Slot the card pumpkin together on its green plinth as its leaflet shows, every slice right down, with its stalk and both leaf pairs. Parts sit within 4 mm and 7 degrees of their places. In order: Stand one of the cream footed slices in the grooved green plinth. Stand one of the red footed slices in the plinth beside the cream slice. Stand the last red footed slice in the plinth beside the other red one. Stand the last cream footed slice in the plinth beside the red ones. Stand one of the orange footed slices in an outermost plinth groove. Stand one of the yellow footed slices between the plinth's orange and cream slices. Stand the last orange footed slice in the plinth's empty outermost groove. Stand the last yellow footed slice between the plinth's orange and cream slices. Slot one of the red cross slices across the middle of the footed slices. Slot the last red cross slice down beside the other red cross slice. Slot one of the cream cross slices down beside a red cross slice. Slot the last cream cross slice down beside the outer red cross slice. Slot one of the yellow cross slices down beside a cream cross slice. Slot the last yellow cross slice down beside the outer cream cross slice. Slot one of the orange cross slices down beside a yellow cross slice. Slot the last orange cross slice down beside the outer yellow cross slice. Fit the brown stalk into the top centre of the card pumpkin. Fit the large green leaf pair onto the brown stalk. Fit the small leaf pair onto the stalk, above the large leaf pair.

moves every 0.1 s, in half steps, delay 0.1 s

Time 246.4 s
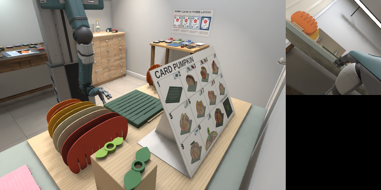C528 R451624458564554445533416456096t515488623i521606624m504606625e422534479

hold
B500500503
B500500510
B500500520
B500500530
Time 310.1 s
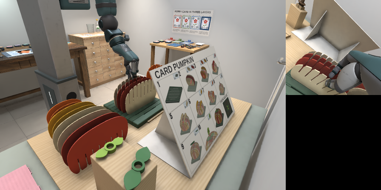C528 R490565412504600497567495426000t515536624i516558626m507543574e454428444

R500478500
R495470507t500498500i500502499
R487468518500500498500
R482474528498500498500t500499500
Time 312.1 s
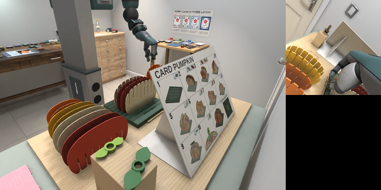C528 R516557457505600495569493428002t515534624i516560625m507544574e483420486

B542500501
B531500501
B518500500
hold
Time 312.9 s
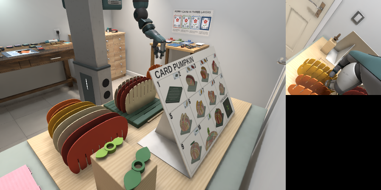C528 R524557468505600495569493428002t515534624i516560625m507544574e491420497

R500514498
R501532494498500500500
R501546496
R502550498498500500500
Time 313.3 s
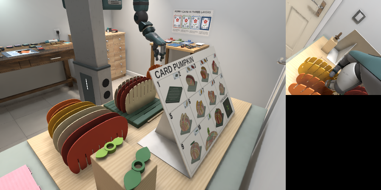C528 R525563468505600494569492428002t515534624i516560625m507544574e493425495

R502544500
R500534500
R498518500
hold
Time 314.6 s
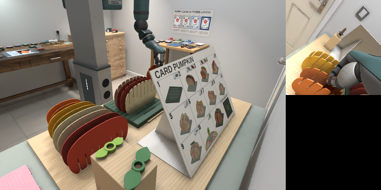C528 R525571467506600494569492428000t515541625i516555626m507544574e495433494

Rm500500497
Rt501506498i501495498
Rt500505499m500500497
R500498500m500500497
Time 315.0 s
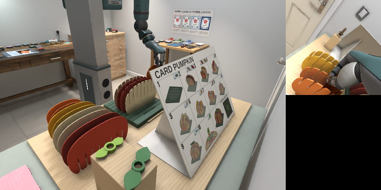C528 R525571468506600494569492428000t515542624i516555625m507544571e495433494

R500482500m500500497
R500464500
R500452500
R500442500
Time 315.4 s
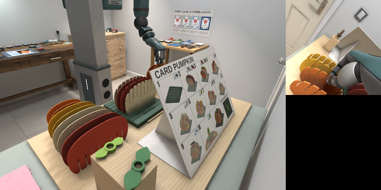C528 R525564467506600494569491428000t515542625i516555625m507544568e493427495

R500424500500500500500m500500499
R500408500
R500400500
R503400496
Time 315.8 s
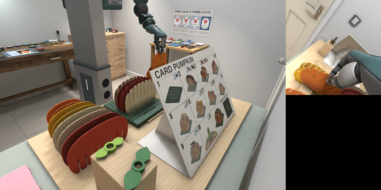C528 R525548467506600493569491428000t515542625i516555625m507544567e489414499

R516420474500502500500
R531444448
R544472425502504500500
R550490414502504500500
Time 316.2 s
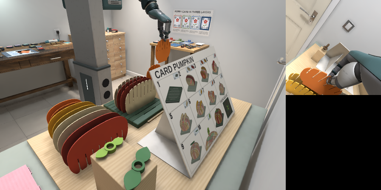C528 R529533460506600493568491427000t515542625i516555625m507544567e482401506

R550498412500504500500
R545498417500504500500
R535500434
R524500455500502500500
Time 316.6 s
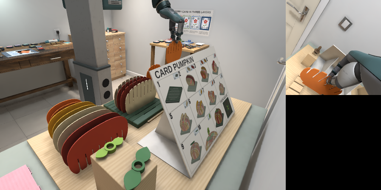C528 R541533441505600495565493425000t515542625i516555625m507544567e484409500

R513498478
R503498492
hold
hold
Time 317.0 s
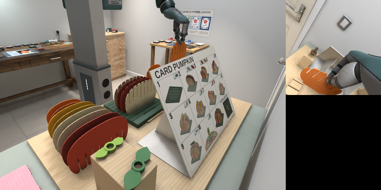C528 R543532438505600495565493424000t515542625i516555625m507544567e485410499

hold
B493500500
B480500501
B466500501
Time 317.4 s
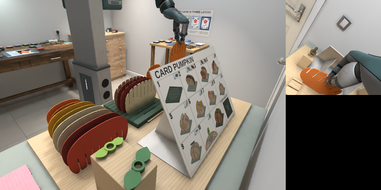C528 R541532436505600494565492425000t515542625i516555625m507544567e483410496

B455500502
B446500502
B441500502
B438500502
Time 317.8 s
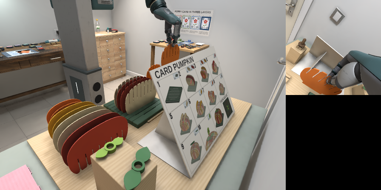C528 R529532420505600494565492425000t515542625i516555625m507544567e473410484

B439500503
B444500503
Rt501505498i500495499 B453500502
B464500502
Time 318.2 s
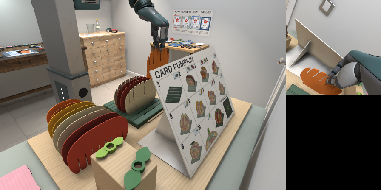C528 R515532401505600495566493425000t515542625i516555625m507544567e458410463

B477500501
B490500500
hold
hold
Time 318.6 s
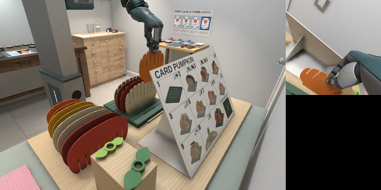C528 R510532394505600495566493425000t515542624i516555625m507544567e452410455

hold
hold
R497514496498498502500
R497534494496496503500
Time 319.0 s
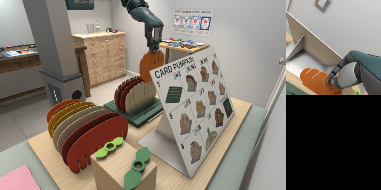C528 R510533394505600494567492426000t515542624i516555625m507544567e452411454

R499558496496496501500
R498576498
R498582498
R498580500500500500500
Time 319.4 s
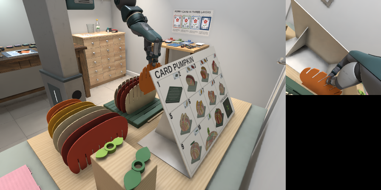C528 R510546394504600492568492427000t515542624i516555625m507544567e455419451

R500564502
R500548502
R500534500
R500524500
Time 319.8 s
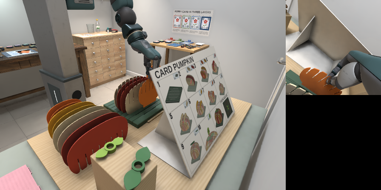C528 R510560394504600492568492427000t515542624i516555625m507544567e458432447

R500516500
R500512500
hold
hold
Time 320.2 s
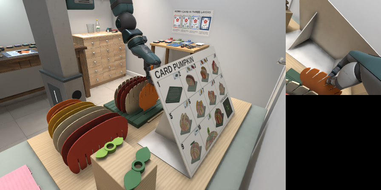C528 R510563394504600492568492427000t515542624i516555625m507544567e459434447

hold
R500502502
R501504504
R503506506498498500500
R503510504
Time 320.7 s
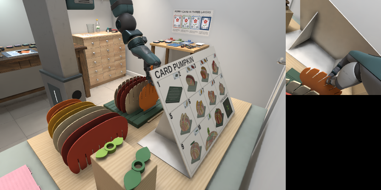C528 R510563394504600492568491427000t515542624i516555625m507544567e459435447

R502512502
R500512502
R500508500
R500504500
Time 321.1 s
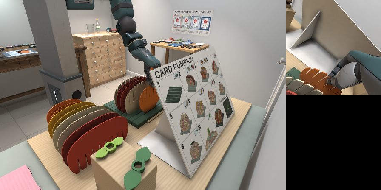C528 R510566395504600492569491428000t515542624i516555625m507544567e460437446

R496502497500502500500
R493502493
R491502491500502500500
R493500491500502500500
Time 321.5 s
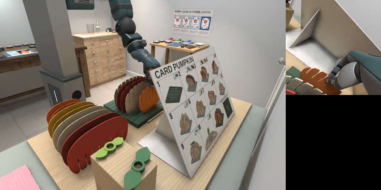C528 R509566393504600492568491427000t515542624i516555626m507544567e459437446

R493500493500502500500
R493500493500502500500
R491500491500502500500
R491500491500502500500
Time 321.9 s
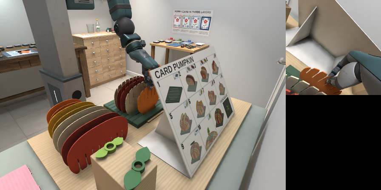C528 R508566392504600491567491426000t515542624i516555626m507544567e458437445

R495504495
R498508500
R501510504
R505510507
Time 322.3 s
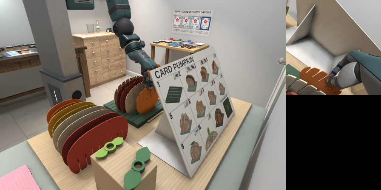C528 R508567391504600491566491426000t515542624i516555626m507544567e458438445

R503508504500498500500
hold
hold
R498488502
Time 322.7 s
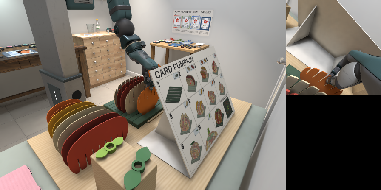C528 R508567392505599491567490426000t515542624i516555626m507544567e458438445

R498474502
R500478500
hold
hold
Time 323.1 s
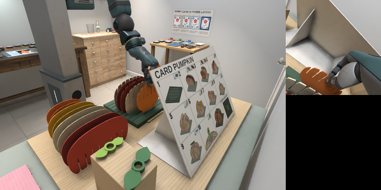C528 R508563392504600491567490426000t515542624i516555626m507544567e458435445

hold
R507498507500498500500
R512496514498496500500
R509496511498496500500
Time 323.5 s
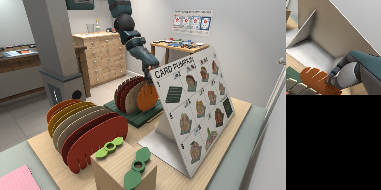C528 R509563393504600491568490427000t515542624i516555626m507544567e458435446

R503498504
hold
hold
R502500500
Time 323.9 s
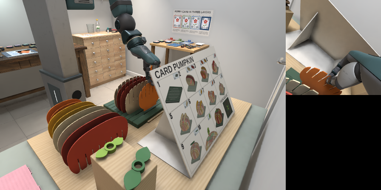C528 R510563394505599490569490428000t515542624i516555626m507544567e459434446

R504504503
R504508503
R502510502500498500500
R502512502
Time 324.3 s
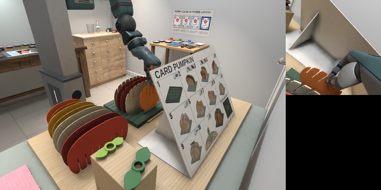C528 R510564394505599491569490428000t515542624i516555626m507544567e459435447

R500512502
R500508500
R498504498
R495502495500502500500
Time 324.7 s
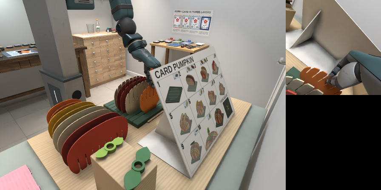C528 R510566394504599490569490428000t515542624i516555626m507544567e460437446

R493500491
R491500489500502500500
R489500490500502500500
R489500490500502500500
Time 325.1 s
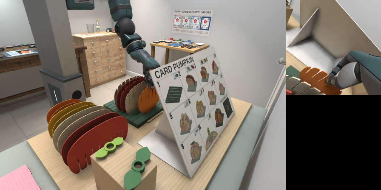C528 R508566392504599490568490427000t515542624i516555626m507544567e458438445

R491500491500502500500
R495504493500502500500t501504499i501494498
R496508497
R501508504
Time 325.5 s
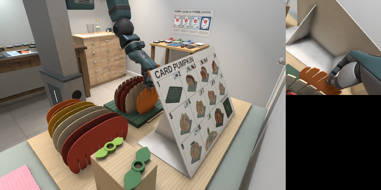C528 R508567391504599490567490426000t515542624i516555625m507544567e458438445

R503508506500498500500
R503506504
hold
hold
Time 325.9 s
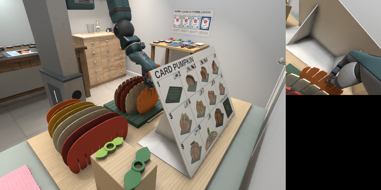C528 R508568392504599490567490427000t516543624i517552625m507544567e458439445

Ri500498499
R500496500t499503499
R500484500
R500472500t500503499
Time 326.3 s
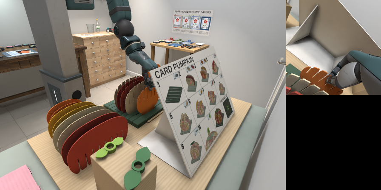C528 R508567392504599490567490427000t515543624i516553625m507544567e458439445

R500478500
hold
hold
R500500500
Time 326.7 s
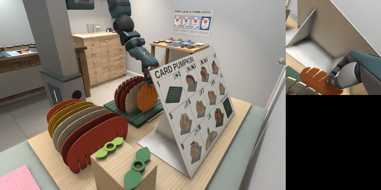C528 R508564392504599490567490427000t515542624i516554625m507544567e458435445

hold
R503500504502500500500
R507500507506502501500
R509500507506502501500
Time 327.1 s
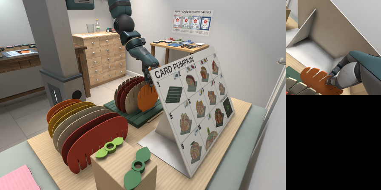C528 R508564392504600491567491427000t515542624i516554625m507544567e458435446

R509500507504500501500
R505500505504500501500
hold
hold
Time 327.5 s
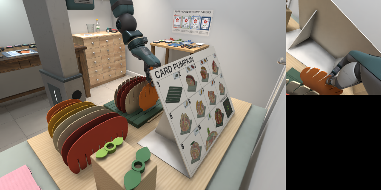C528 R510564393503600495567494426000t515542624i516554625m507544567e459435446

hold
R496500501500502498500
R492500503503506496500
R489502505503508496500
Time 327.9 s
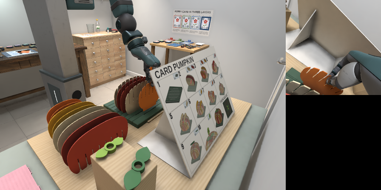C528 R509564394504600495566494425000t515542624i516554625m507544567e459435446

R489506505503506496500
R494512503
R498516500
R500512500
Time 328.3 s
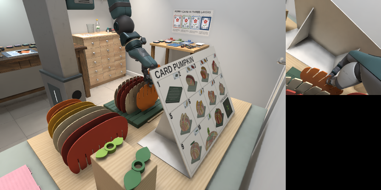C528 R508566394506600496563493422000t515542624i516554625m507544567e458436446

Rt501504499i501496499
Rt500501500i500499500
Rt500499500i500501500
Rt500497500i500502500
hold
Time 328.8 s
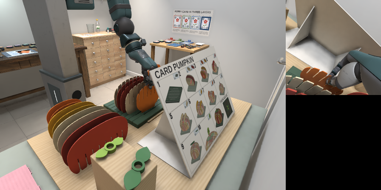C528 R508567394506600496563493423000t515541625i516555625m507544567e458437445

hold
Rt500498500i499500500m500500502
R500494500m500499503
R500490500m500499504
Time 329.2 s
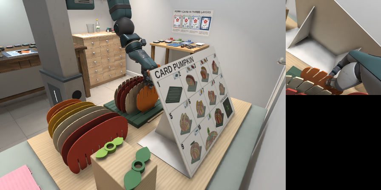C528 R508567394506600496563493423000t515538625i516557625m507544568e458437445

R500492500m500499503
hold
Rm499500502
Rt501506500i501495500m499501503
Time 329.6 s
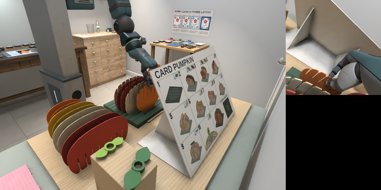C528 R508565394506600496563493423000t515537625i516556625m507542572e458436446

hold
R498494500i501495500
R498482500t500504498i500495498m500500499
R500480500t501505497i501494497m500500497
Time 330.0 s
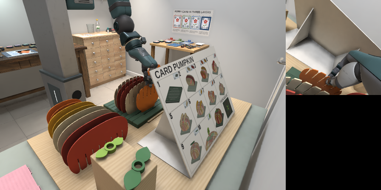C528 R508564394506600496563493423000t515540625i517554626m506543574e458435446

Rt501508498i501493498
Rm500500497
Rm500500497
Rm500500497
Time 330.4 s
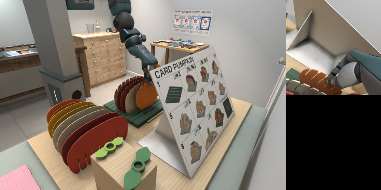C528 R508562394506600496563493423000t515541625i516554626m506543571e458433446

R502500500
R508500499498496500500m500501498
R512498498496494501500
R512498498494494501500
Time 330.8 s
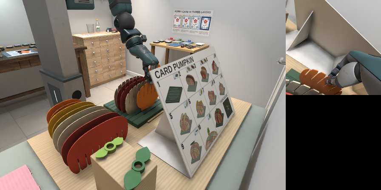C528 R509562394506600495565493424000t515541625i516554626m506544567e458434446

R508500499496496499500
R504500501498498500500
hold
hold
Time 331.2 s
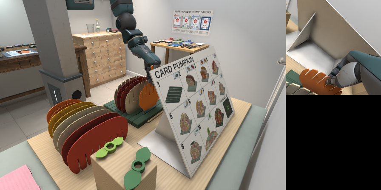C528 R510562394506600493566491426000t515541625i516554626m506544567e459434447

hold
R502500500
R504502503500498500500
R504506503
R502510502
R500512502
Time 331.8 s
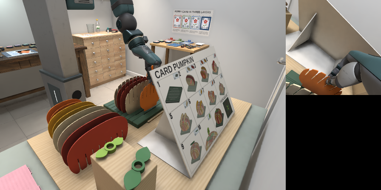C528 R511563394506600493567491426000t515541625i516554626m506544567e459435447

R500514502
R500510500
R500506498
R497504496
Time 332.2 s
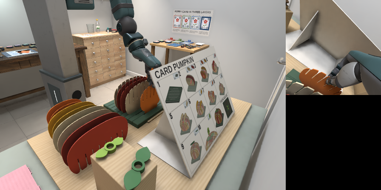C528 R511566394506600493567491426000t515541625i516554626m506544567e460437446

R493502493500502500500
R491502493
R489500490500502500500
R489500490500502500500
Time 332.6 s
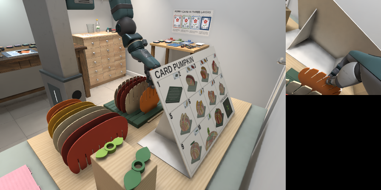C528 R510566393506600493566491425000t515541625i516554626m506544567e459438446

R491500491500502500500
R491500491500502500500
R491500491500502500500
R495504493
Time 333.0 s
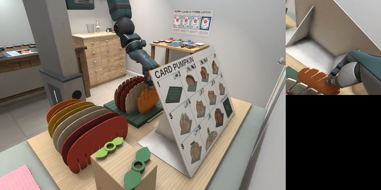C528 R508566391505600493565491424000t515541625i516554626m506544567e458438445

R498506498
R502506502
R505504505
R503502504
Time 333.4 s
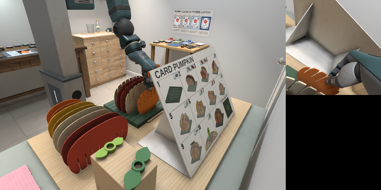C528 R508567390505600493564491424000t515541625i516554626m506544567e458439444

hold
R500500500
hold
Rt501505498i501495498
Rt500502499i500498499
